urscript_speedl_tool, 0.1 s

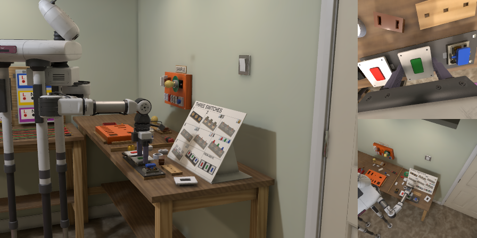R -150 451 1618, 0 100 0, 39 0 -92, 71. Base. Camera 1348, 0 17 99, 100 -1 0

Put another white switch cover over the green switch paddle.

speedl(in_tool([-0.001, 0.002, 0.042, 0.00, 0.00, 0.00]), a=5)
rq_move(112)
set_base([0.000, 0.000, 0.00])
